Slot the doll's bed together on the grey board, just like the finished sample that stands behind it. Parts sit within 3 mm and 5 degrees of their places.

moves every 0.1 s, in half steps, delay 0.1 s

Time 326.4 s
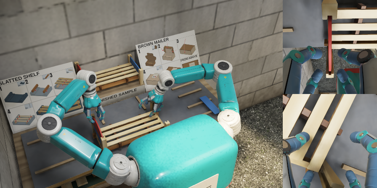C541 R502792557457590493482499598086t500451623i550500623m500549623r450500623e596743572 L436764515512597478534516593039t500526624i526500623m500474623r474500623e403725461

R494498496
R494496496
R494496496
hold
R498498498
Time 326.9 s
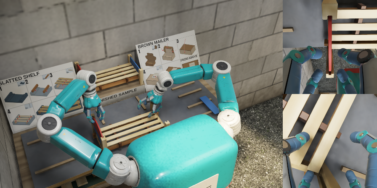C541 R500793556457590493482499598086t500451623i550500623m500549623r450500623e595743572 L436764515512597478534516593039t500526624i526500623m500474623r474500623e403725461

hold
hold
hold
R502494498 L514490502506498502500
R504488498 L532482507514494502500
R504476500 L556470512526490505500
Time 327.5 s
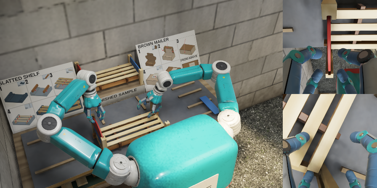C541 R500793556457590493482499598086t500451623i550500623m500549623r450500623e594743572 L437764515512597480533515593039t500526624i526500623m500474623r474500623e403725461

R506462500 L573462517538486505500
R518454503504496498500 L587456521544484505500
R532456507510492494500e520466491 L599450525548482506500e528454505
R555468516520486489500 L603450528544482503500e540448515
R577484521529478485500 L603450528536484501500
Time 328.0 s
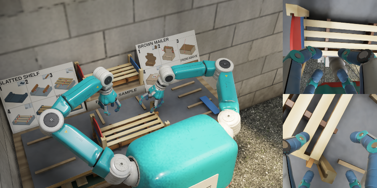C541 R504784558459591495479496598086t500451623i550500623m500549623r450500623e597737571 L457754522506599516520484596039t500526624i526500623m500474623r474500623e408716462

R597500527535472481500 L603450530522486497500
R609508532537470479500 L603448532510488492500
R613512534539470479500 L601448531498490488500
R611512532537470479500 L599450529493490484500
R611512532531470477500 L591454529491492484500
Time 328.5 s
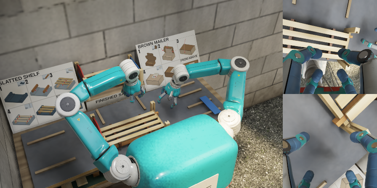C541 R530784566473595518454471584086t500451623i550500623m500549623r450500623e616733566 L485740531507594532507467594039t500526624i526500623m500474623r474500623e425705474

R611512532527468477500e588494451 L579460527490494486500
R611512534519466477500 L559470518494496490500
R611512534513464474500 L540478509496496494500
R609512532509464472500 L518488505
R607512532509466474500
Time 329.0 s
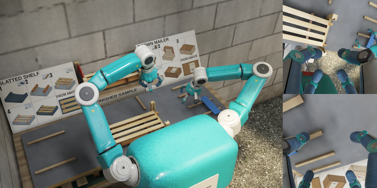C541 R561788576485593533424468557086t500451623i550500623m500549623r450500623e641733552 L504731537516595526498474597039t500526624i525500623m500474623r474500623e441701483

R601510531509468476500
R589508527507472478500
R565506520505480482500
R544504513504486488500
R522500507
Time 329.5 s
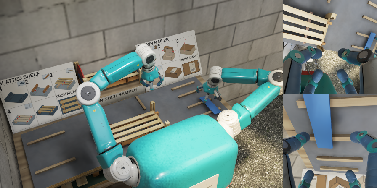C541 R586791584496593537407483533086t500451623i550500623m500549623r450500623e654733537 L505731537516595526498474597039t500526624i525500623m500474623r474500623e441701484

hold
R500498498500500500500
hold
R500498500498500500500
R500504506492500500500
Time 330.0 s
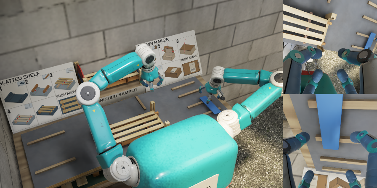C541 R588792585497593538406485529086t500451623i550500623m500549623r450500623e656733535 L505731538516595526498474597039t500526624i525500623m500474623r474500623e441701484

R498514514484500499500
R495528522472500499500
R495540530462500499500
R497548532462500499500
R497550528468500499500e462518549
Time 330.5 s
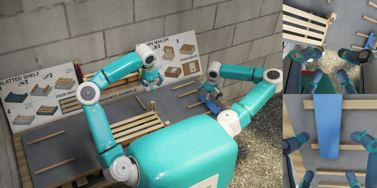C541 R588800591498599514406494532086t500451623i550500623m500549623r450500623e651735543 L505731538516595526498474596039t500526624i525500623m500474623r474500623e441701484

R497544518478500499500
R500536508490500500500
R502528500
R500518498500500500500
hold
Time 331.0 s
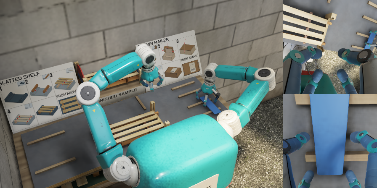C541 R587811594499600500405499533086t500451623i550500623m500549623r450500623e645739551 L505731538516595526498474597039t500526624i525500623m500474623r474500623e441701484

R500500500
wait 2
R502496498t500504500i496500500m500496500r504500500
R504496496t500505500m500495500r505500500
Rt500505500i496500500r505500500
Rt500505500i495500500m500495500r505500500
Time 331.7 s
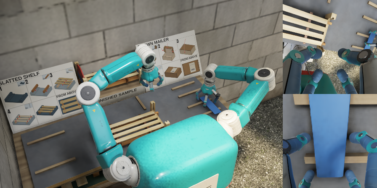C541 R588811594499600500405499533080t500453623i547500623m500547623r453500623e645739551 L505731538516595526498474597039t500526624i525500623m500474623r474500623e441701484

Rt500505500m500495500r505500500
Rt500505500i495500500m500495500r505500500
Rt500505500i495500500m500495500r505500500
Rt500505500i495500500m500495500r505500500
Rt500499500i500500499m500499500r501500500
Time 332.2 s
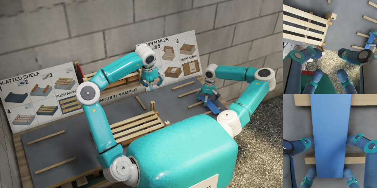C541 R588811594499600500405499533068t500460623i542500623m500541623r458500623e645739551 L505731538516595526498474597039t500526624i525500623m500474623r474500623e441701484

Rt500504499i493500499m500493499r506500499
Rt500509498i486500497m500487497r513500497
Rt500513497i481500496m500482496r518500496
Ri483500496
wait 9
R500488500 L504508500t500508500i508500500m500492500r492500500
R498476498 L506522504i509500500r491500500
R490462494498498504500 L508538506
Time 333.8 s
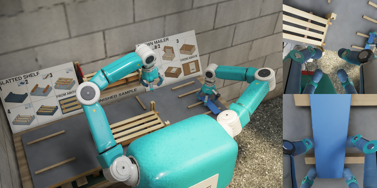C541 R588811594499600500405499533063t500462623i539500623m500538623r462500623e645739551 L505731538516595526498474596041t500528624i526500623m500473623r473500623e441702484

R480452487494498508500 L510544508m500496500r496500500
R463446477488498514500 L510540508
R443444468481498519500 L508528506
R425446459477498527500 L504514502
R416450453475498531500
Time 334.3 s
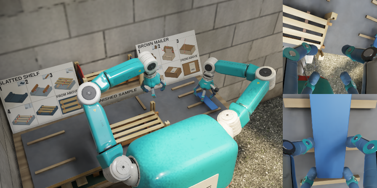C541 R579798589489599492405492531063t500462623i539500623m500538623r462500623e644737551 L507742540516595526498474596055t500534624i534500623m500466623r465500623e441705487

R414452451473496531500e477494517 L500498498
R414452451473496531500
R412452451473498533500
R412452451473498533500
R412452451473496533500
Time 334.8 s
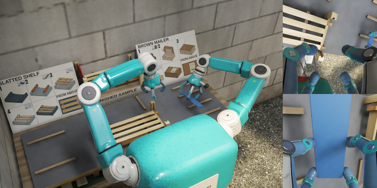C541 R555786575462587467409473533063t500462623i539500623m500538623r462500623e638737556 L507743540516595526498474596055t500534624i534500623m500465623r465500623e441706487

R412454451473496533500
R414454451473498533500e469514523
R414454451473498533500
R412454451475496531500e457536531
R412456451475496531500e453564534
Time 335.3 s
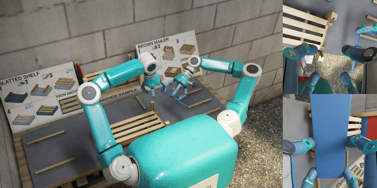C541 R530773561441561447419456539063t500462623i539500623m500538623r462500623e629741562 L507743540516595526498474596055t500534624i534500623m500465623r465500623e441706487

R419458455475498529500e453576528
R431464462479498525500e451580524
R449472470485498520500e457564517
R467482479490500514500e470544509
R484488489i484499496r516499496e484528503
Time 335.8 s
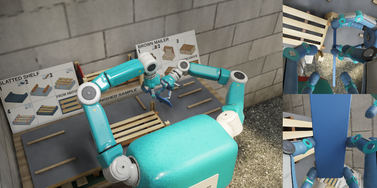C541 R510762550432533435430447547063t500462623i539500623m500538623r462500623e616759570 L507743541516595526498474596055t500534624i534500623m500465623r465500623e441706487

R496494494498500502500i484499496r516499496e498512500
Ri484499497r516499496e500498500
Ri485499497r516499496
Ri485499497r516499496
Ri484499497r516499497 L502498498
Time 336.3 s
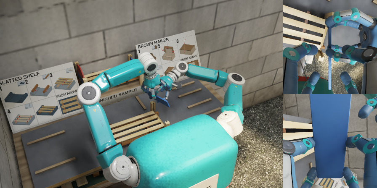C541 R508761549431529434431446549063t500462623i539500623m500538623r462500623e614761570 L507743541516595526498474597055t500534624i534500623m500465623r465500623e441706487

Ri484499497r516499497 L502506500
Ri484499497r516499497 L504518504500502498500
Ri484499496m499484496r516499496 L506532508
Ri484499496m499484496r516499496 L508540510
Ri484499496m499484496r516499496 L508540508e502512510
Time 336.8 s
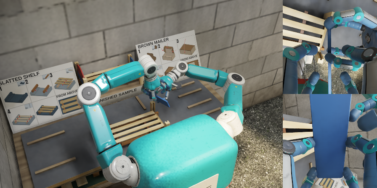C541 R508761549431529434431446549063t500462623i539500623m500538623r462500623e614761570 L508748542517595526498474597055t500534624i534500623m500465623r465500623e440708489

Ri485498496m499484496r516499496 L508534508
Ri485498497m499484496r516498496 L506524504
Ri485498497m499484496r516498496 L504516502498500500500
Ri485498497m499484496r516498496 L502508500
Ri485498497m499484496r516498496
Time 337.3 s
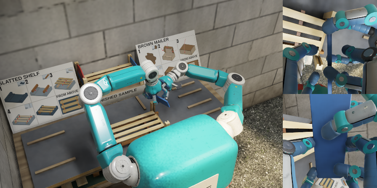C541 R508761549431529434431446549063t500462623i539500623m500538623r462500623e614761570 L509756544517595525498475597055t500534624i534500623m500465623r465500623e441711491

Ri485498496m499484496r516498496
Ri485498497m499484496r516498496 L500496498
Ri485498497m499484496r516498496
Ri485498497m499484496r516498496
Ri485498497m499484496r516498496 Lt500494500i495500500m500505500r506500500
Ri485498497m499484496r516498496
Ri485498497m499484496r516498496 Lt500494500i495500500m500505500
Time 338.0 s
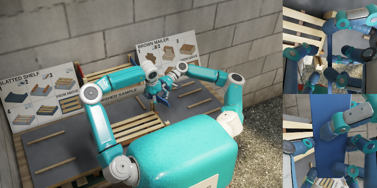C541 R508761549431529434431446549063t500462623i539500623m500538623r462500623e614761570 L509756544517595525498475597051t500532624i533500623m500467623r467500623e441711492

Ri485498497m499484496r516498496 Lt500494500i495500500m500505500r506500500
Ri485498497m499484496r516498496 Lt500494500i495500500m500505500r506500500
Ri485498497m499484496r516498496 Lt500494500i495500500m500505500r506500500
Ri485498497m499484496r516498496 Lt500494500i495500500m500505500r506500500
Ri485498497m499484496r516498496 Lt500494500i495500500m500505500r506500500
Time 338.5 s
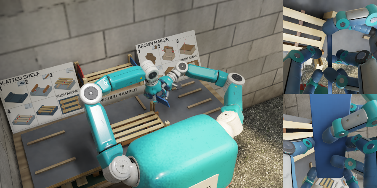C541 R508761549431529434431446549063t500462623i539500623m500538623r462500623e614761570 L509756544517595525498475597036t500523624i526500623m500474623r475500623e441711492

Ri485498497m499484496r516498496 Lt500494500i495500500m500505500r506500500
Ri485498497m499484496r516498496 Lt500494500i495500500m500505500r506500500
Ri485498497m499484496r516498496 Lt500494500i494500500m500505500r506500500
Ri485498497m499484496r516498496 Lt500494500i494500500m500505500r506500500
Ri485498497m499484496r516498496 Lt500494500i494500500m500506500r506500500
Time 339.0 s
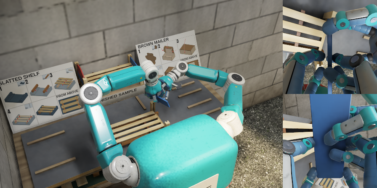C541 R508761549431529434431446549063t500462623i539500623m500538623r462500623e614761570 L509756544517595525498475597019t500513624i519500624m500481623r484500624e441711492

Ri485498497m499484496r516498496 Lt500498499i494500499m500506499r506500499
Ri485498497m499484496r516498496 Li494500500m500506500r507500500
Ri485498497m499484496r516498496 Li494500500m500505500r506500500
Ri485498497m499484496r516498496 Li500500499m500503500r501500499
Ri485497497m499484496r516497496 Lt500490496i488500493m500511494r513500492
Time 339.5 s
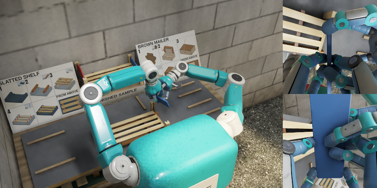C541 R508761549430529434431446549063t500462623i539500623m500538623r462500623e614761570 L509756544517595525498475597011t500512623i513500624m500487624r489500625e441711492

Ri485497497m499484496r516497496 Lt500483490i477500484m500522485r524500482
Ri484497497m499484496r516497496 Lt500478485i470500477m500529477r531500475
Ri484497497m499484496r516497496 Li472500478
Ri484497496m499484496r516497496 Lt500483488i475500482m500524482r526500480
Ri484497496m499484496r516497496 Lt500487492i480500487m500519487r522500485
Ri484497496m499484496r516497496
Ri484497496m499484496r516497496
Rt500506499i492499499m499492499r508499499
Rt500499500i500500501m500499500r501500500
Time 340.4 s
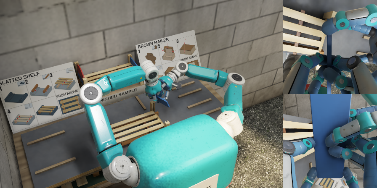C541 R508761549430529434431446549063t500462623i539500623m500538623r462500623e614761570 L509756544517595525498475597006t500509622i511500622m500489622r491500623e441711492

Rt500498500i501500500m500501500r499500500
Rt500497500i502500500m500502500r498500500
Rt500497500i503500499m500503500r497500500
Rt500497500i503500500m500503500r497500500
Ri503500500m500503500r497500500
hold
Ri501500500m500501500
Rt500499500i499500500
Ri499500500
hold
R504496500
R510494506e504510498
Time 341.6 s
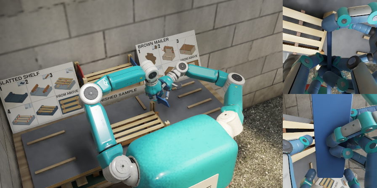C541 R508761549431529434431446549074t500456623i544500623m500544623r456500623e614761570 L509756544517595525498475597006t500509622i511500622m500489622r491500623e441711492

R520490515e508516496
R529484525e512518494
R537482533498502498500e518518493
R539482537490504496500e518516493
R533486535480508489500e512518494 L502506500506504498500
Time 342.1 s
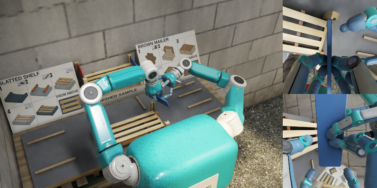C541 R514759554430529435431447550074t500456623i544500623m500544623r456500623e617765569 L509756544517595525498475597006t500509622i511500622m500489622r491500623e441711492

R523490527471512481500e502524496 L504520504512512496500
R513494520463514475500e498532496 L506540508518520497500
R505498518455518472500e496538494 L508556512526526495500
R503500516451520470500e500530494 L510564512526526495500
R504498514451520470500e506520494 L508560508522522495500
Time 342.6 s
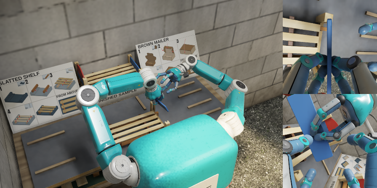C541 R519757562427523435432478570074t500456623i544500623m500544623r456500623e619772568 L511765547523591535510461592006t500509622i511500622m500489622r491500623e436715492

R504500514451522468500e506518494 L506548504514514496500
R504498514451522468500e508518492 L502530500506506498500
R504498514451520470500e514506492 L502514498
R504500514451520468500e512504494
R503500516451520468500e512502494
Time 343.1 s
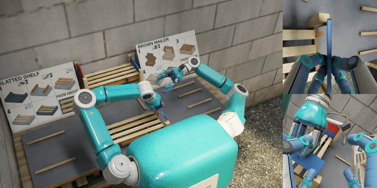C541 R520757567420516442448532579074t500456623i544500623m500544623r456500623e621776566 L512776549529586543519451585006t500509622i511500622m500489622r491500623e433722494

R504498514451522468500e516496495
R504498514451522468500e514498494
R506498514451520470500
R503498516451520470500
R503498516451522468500e514488496
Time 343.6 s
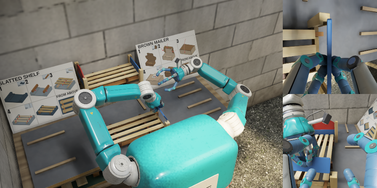C541 R520757572414515451479577561074t500456623i544500623m500544623r456500623e625776564 L512776549529586543519451585006t500509622i511500622m500489622r491500623e433722494

R504498514451522468500
R504498514451520470500 Li480501487m499520486r522501485
R504496514451520470500 L500496498502500500500
R503496516451522468500e512470498 L500498498
R503498516451520468500e504482500
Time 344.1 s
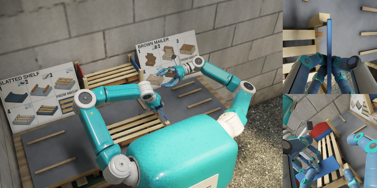C541 R521758577411520460513597519074t500456623i544500623m500544623r456500623e629769564 L511776549529585543519451585006t500509622i511500622m500489622r491500623e433722494

R503498516451520468500
R504498514453520470500
R504496512457520473500
R502496510465516479500
R502498506476510485500
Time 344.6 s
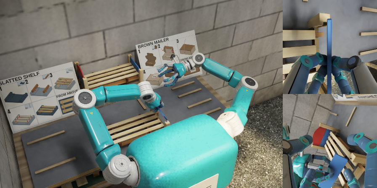C541 R521758581411529466539588472074t500456623i544500623m500544623r456500623e630762564 L511777549529585543519450585006t500509622i511500622m500489622r491500623e433722494

R502498502486504492500
R502496500494502496500
hold
hold
hold
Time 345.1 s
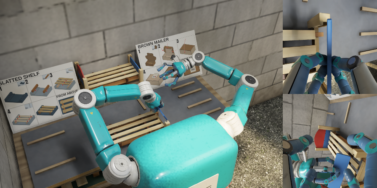C541 R522758582411532467544580459074t500456623i544500623m500544623r456500623e629759564 L511777549529585543519450585006t500509622i511500622m500489622r491500623e433722494

L500500500
L500504502500498502500
L500508502
L500506502502498502500
L500506500502498500500
L500504498i480501488m499520487r522501485
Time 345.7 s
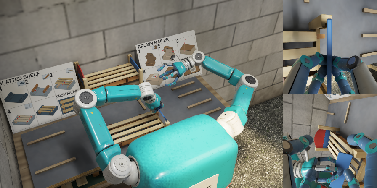C541 R522758582411532467544580459074t500456623i544500623m500544623r456500623e629759564 L511779550527585544519450585006t500509622i511500622m500489622r491500623e434722495

L500502498
L500500498i480501488m499520487r522501485
L498500498i480501487m499520486r522501484
L496500496500500502500i480501487m499520486r522501484
L500498498496500514500i480501487m499520486r522501484
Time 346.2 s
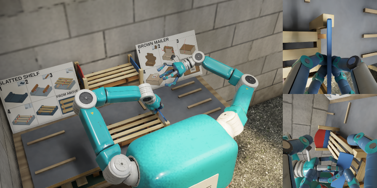C541 R522758582411532467544580459074t500456623i544500623m500544623r456500623e629759564 L511780550527585544518450585006t500509622i511500622m500489622r491500623e433723495

L506496502489500524500i480501487m499520486r522501485
L510496504487500530500i480501487m499520486r522501485
L510498504487500530500i480501487m499520486r522501485
L510500504487498530500i480501487m499520486r522501485
L510502504487498530500i480501488m499520487r522501485
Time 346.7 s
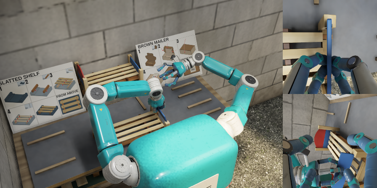C541 R522758582411532467544580459074t500456623i544500623m500544623r456500623e629759564 L512780550510593536527463589006t500509622i511500622m500489622r491500623e444719498

L508502504487500528500i480501488m499520487r522501485
L508504504489500526500i480501488m499520487r522501485
L506506504493500516500t500485491i478501485m499523484r525501482
L504506502t500483489i475501482m499526481r527501479
L500504500t500481487i473501479m499528478r529501476
